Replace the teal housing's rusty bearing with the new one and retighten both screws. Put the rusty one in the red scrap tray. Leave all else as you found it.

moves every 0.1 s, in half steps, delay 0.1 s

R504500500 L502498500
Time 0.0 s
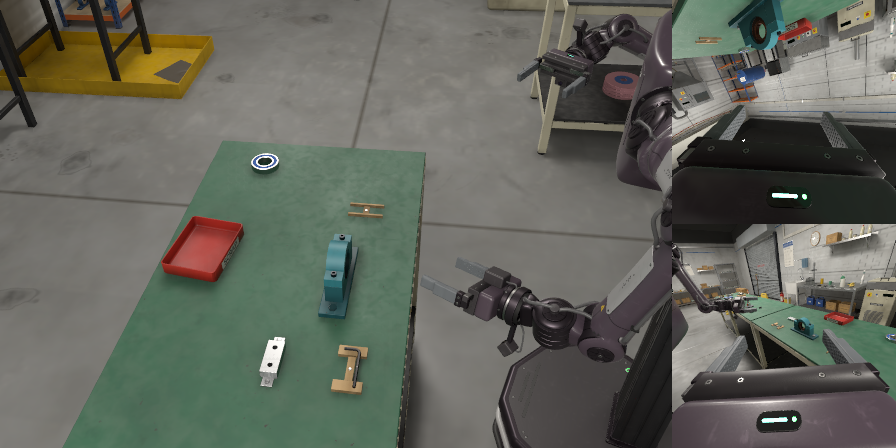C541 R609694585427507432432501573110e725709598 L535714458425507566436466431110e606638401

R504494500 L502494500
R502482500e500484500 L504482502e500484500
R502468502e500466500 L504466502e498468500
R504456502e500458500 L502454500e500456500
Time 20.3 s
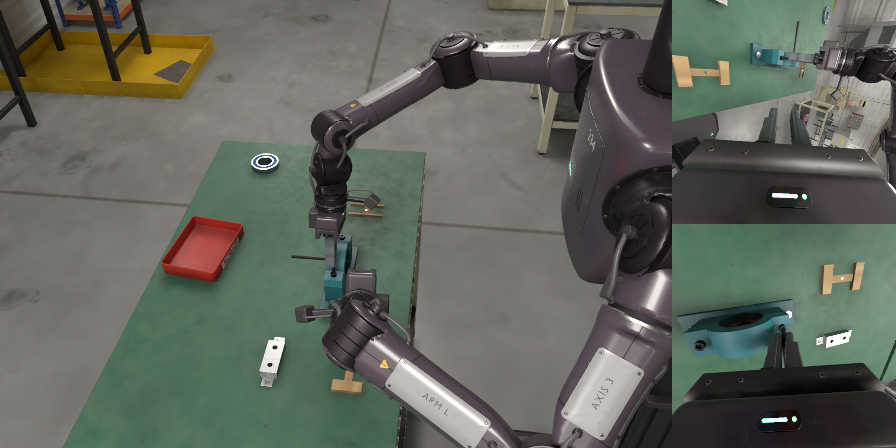C541 R484747497495595470483470406005e553654543 L500716448505559581506419558018e551686343

R504502498532500495500
R503502494537500493500
R501502494535500493500
R504502496522500496500
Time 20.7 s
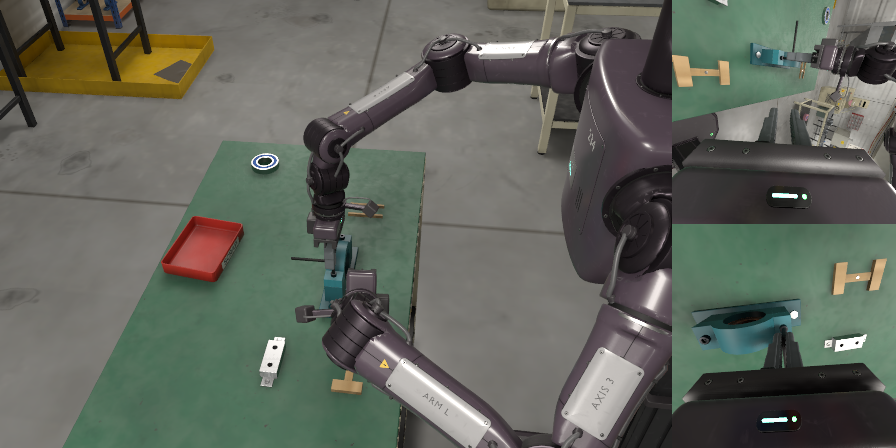C541 R484747496498599490483490402005e546652536 L500716448505559581506419558018e551686343

R504500498
hold
hold
hold
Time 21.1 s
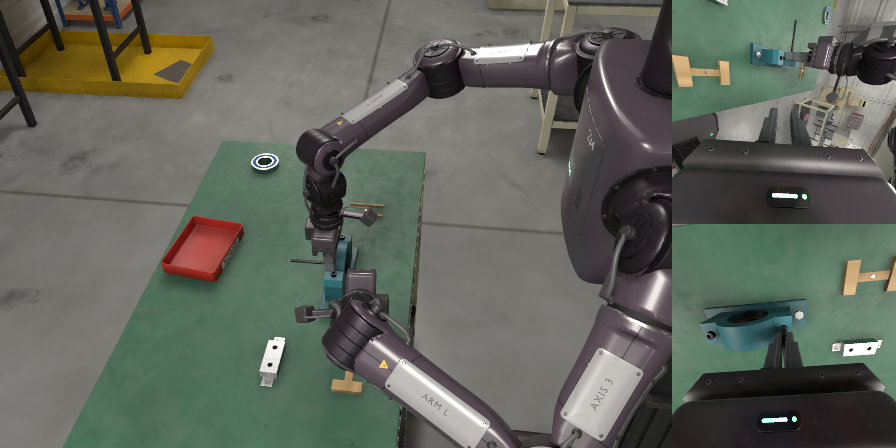C541 R484747495500600500483500402005e543652531 L500716448505559581506419558018e551686343

hold
R504498496500454500500e489486489
R503498494500408500500
R505498493500392500500
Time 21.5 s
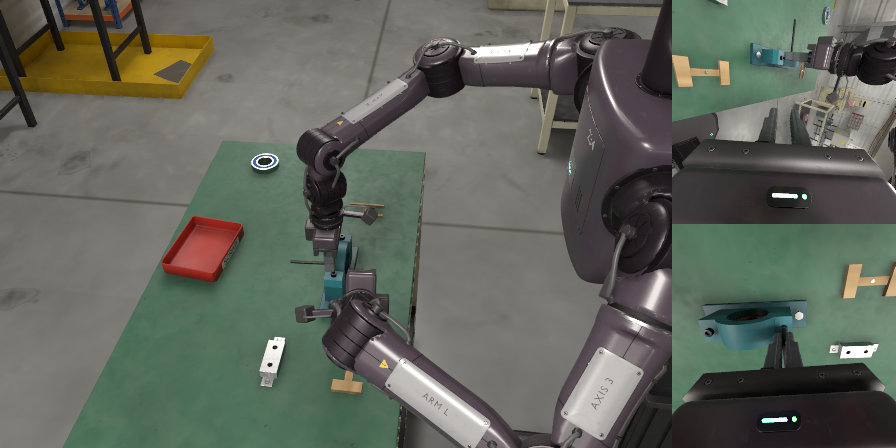C541 R484747495500600500497500400005e543650531 L500716448505559581506419558018e551686343

R505498493500394500500
R507498493500394500500e487474485
R508498495500392500500e487470485
R508498495500392500500e489476487
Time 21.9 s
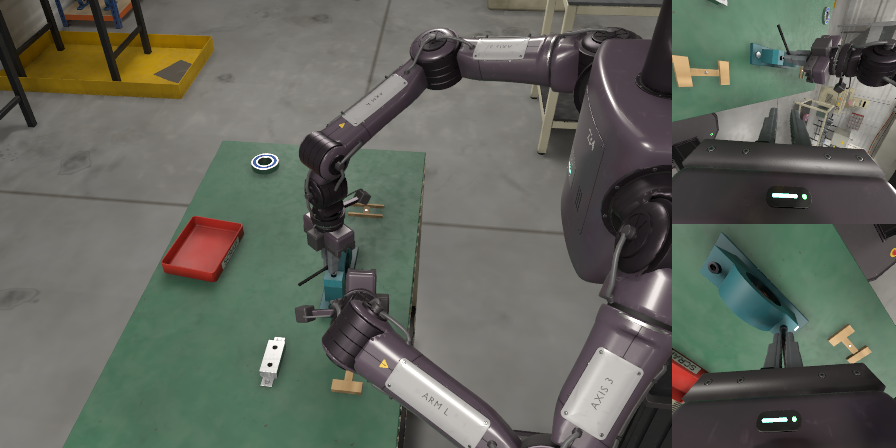C541 R484747494500600500571500430005e541645530 L500716448505559581506419558018e551686343

R510498497500392500500e491476489
R510498499500392500500e489476487
R510498499500392498500e490474483
R508498501500394500500e493474485
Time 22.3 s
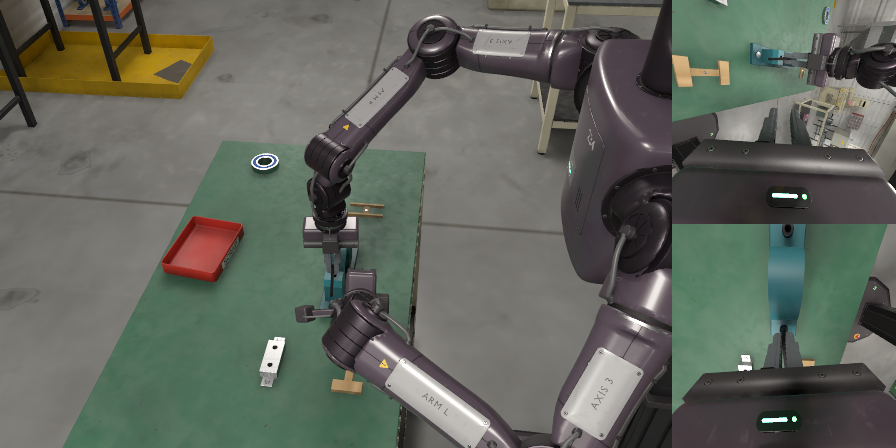C541 R486747494500600500600500506005e539639529 L499716448505559581506419558018e551686343

R508498501498394500500e493482491
R508498503500392500500e497494494
R506498503500394500500e496500496
R506498503500394500500e498506500
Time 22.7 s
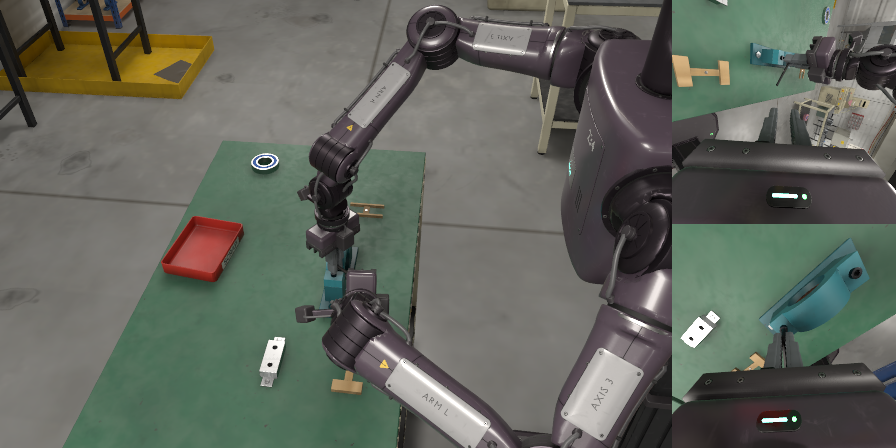C541 R487747494500600500563500577005e539634527 L500716448505559581506419558018e551686343

R504498504500392500500e500508498
R505498506500392500500e496502498
R502498504498394500500e498500496
R502498504498392500500e498506500
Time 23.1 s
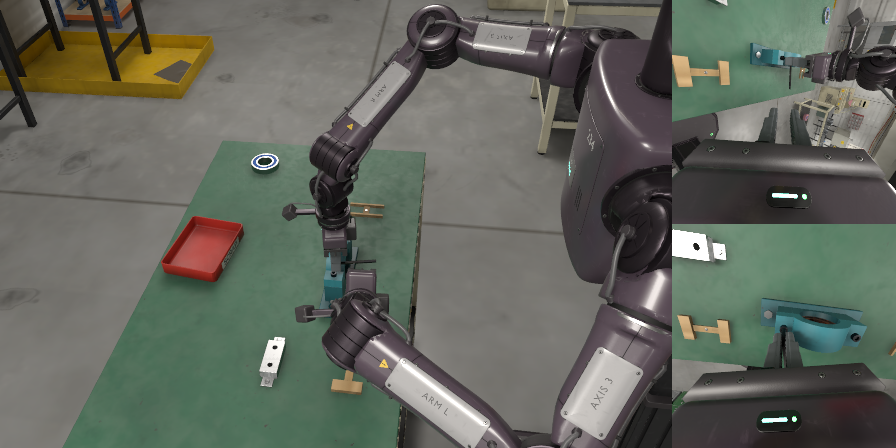C541 R487747495500600500486500599005e539634528 L500716448505559581506419558018e551686343

R500498504500392500500e498512498
R500498502500392500500e496512496
R498498502500394500500e495504490
R498498500498394500500e495502490
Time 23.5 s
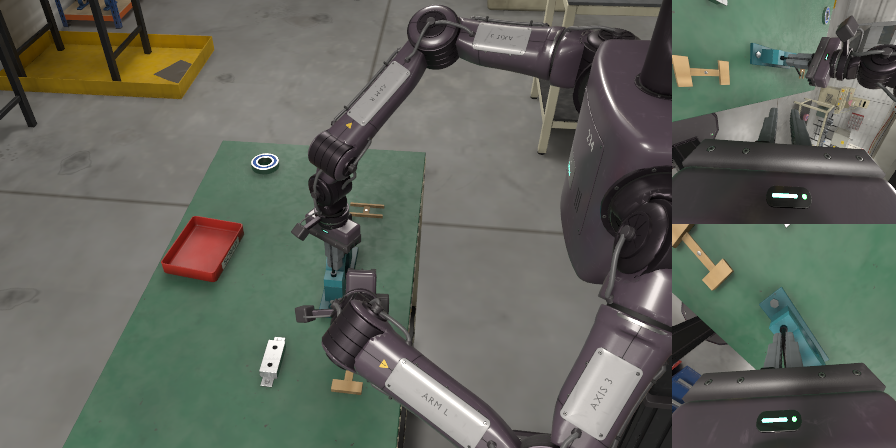C541 R486747496500600500417500556005e539635529 L500716448505559581506419558018e551687343

R498498500498396500500e497506492
R500498498500418500500
R502496498500446500500
R502490498500472500500
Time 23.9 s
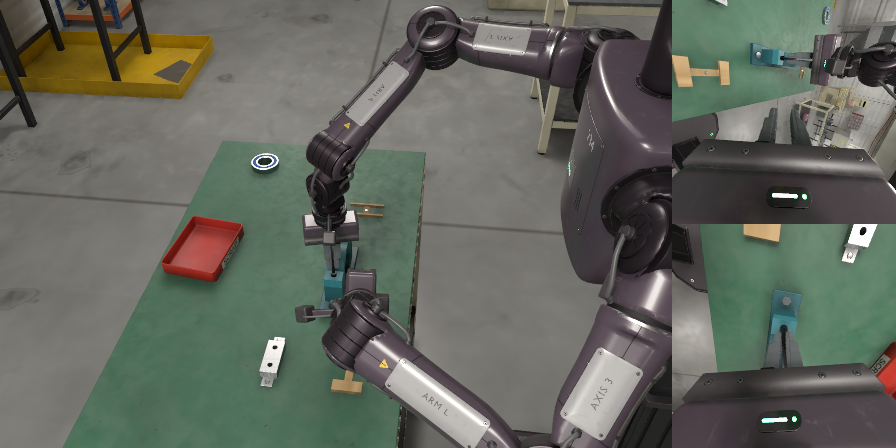C541 R485747497500600500401500486005e539634528 L500716448505559581506419558018e551687343

R504484500
R504486500
R502492502498510500500
R504496502498550500500
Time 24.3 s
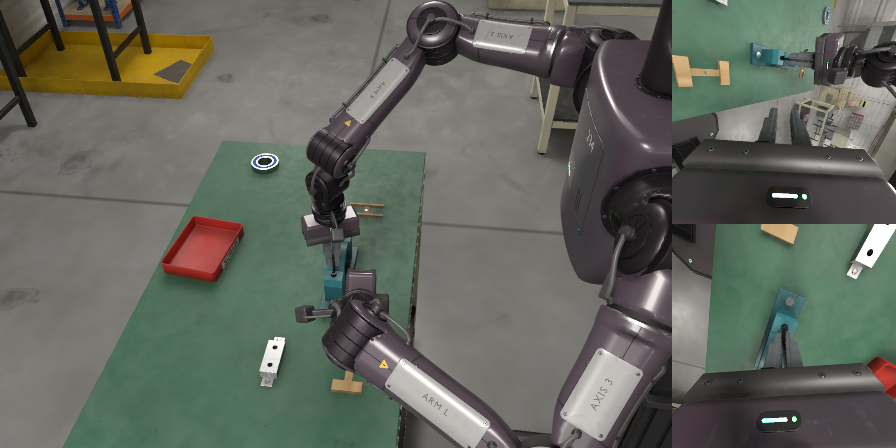C541 R485745496501600500404500473005e539632527 L500716448505558581506419558018e551687343

R506500501500592500500
R508502501498610500500
R508500499496612500500
R508498499494612499500
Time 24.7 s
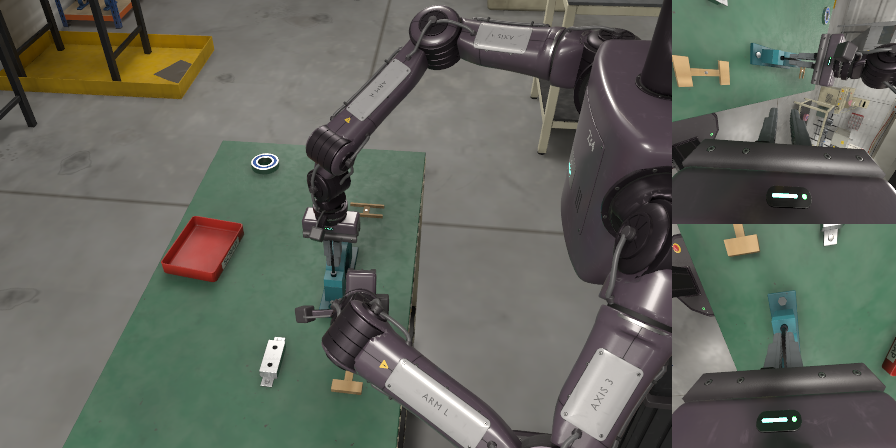C541 R486745496500600498405501532005e541637531 L499716448505559581506419558018e551687343

R508498497492614497500
R508498495492614497500e516526517
R506498495490612495500e511524513
R504498496489614493500
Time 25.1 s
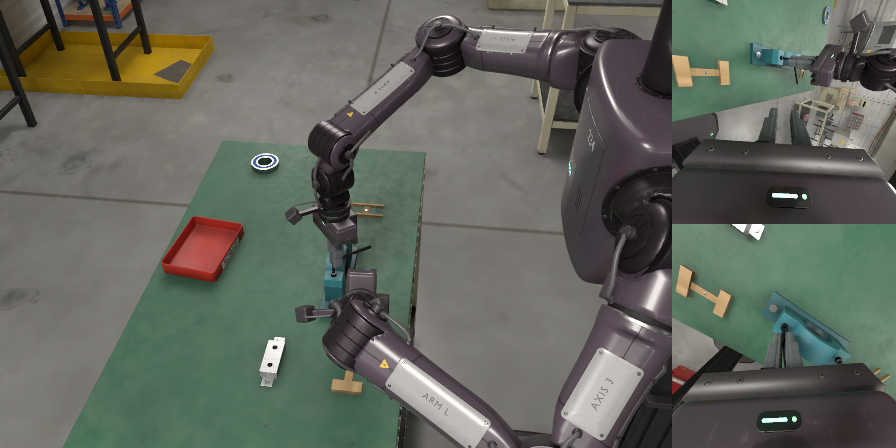C541 R487745496498600493463506593005e545643537 L500716448505559581506419558018e551686343

R502500496487614491500
R499498494487612489500
R500498496487612487500
R500498496485610485500
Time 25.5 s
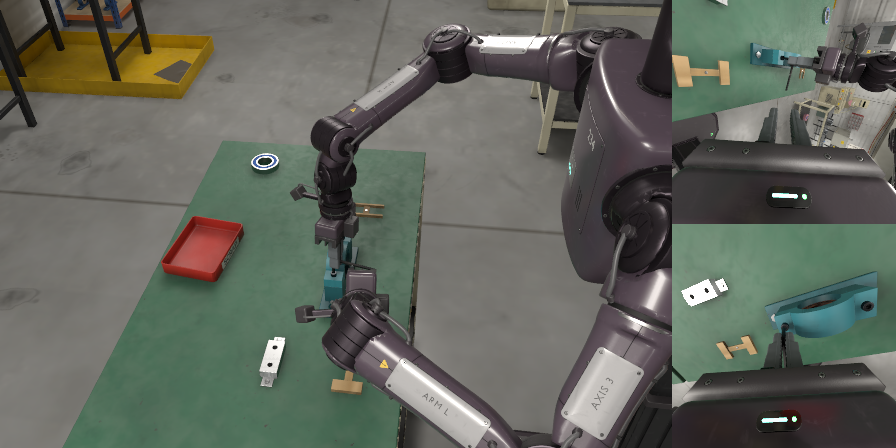C541 R487745495496599486549514586005e549650540 L500716448505559581506419558018e551686343

R500498496484612483500
R498498498484612479500
R498498500484610477500e508522499
R496498500486610475500
